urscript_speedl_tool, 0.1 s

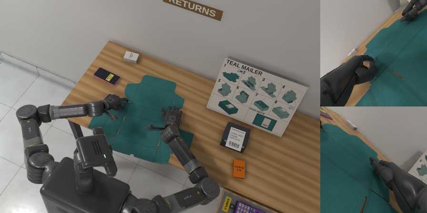R 129 1468 827, 6 95 31, 18 -32 93, 0, tips 64 96 80, 23 81 105, 4 84 111, -13 78 106, -32 68 91. L -149 1460 889, 12 98 17, -56 21 -80, 0, tips 32 -78 95, 29 -110 121, 5 -40 64, -10 -38 59, -22 -38 54. Base. Camera 2257, 4 85 53, 100 -5 0

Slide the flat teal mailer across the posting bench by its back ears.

speedl(in_tool([-0.014, -0.130, -0.047, -0.03, -0.02, 0.14]), a=5) # right
rq_move(255) # right
set_thumb([0.000, 0.000, 0.000]) # right
set_index([0.000, 0.000, 0.000]) # right
set_middle([0.000, 0.000, 0.000]) # right
set_ring([0.000, 0.000, 0.000]) # right
set_little([0.000, 0.000, 0.000]) # right
speedl(in_tool([0.045, 0.041, -0.012, 0.01, 0.04, 0.18]), a=5) # left
rq_move(255) # left
set_thumb([0.000, 0.000, 0.000]) # left
set_index([0.000, 0.000, 0.000]) # left
set_middle([0.000, 0.000, 0.000]) # left
set_ring([0.000, 0.000, 0.000]) # left
set_little([0.000, 0.000, 0.000]) # left
set_base([0.000, 0.000, 0.00])
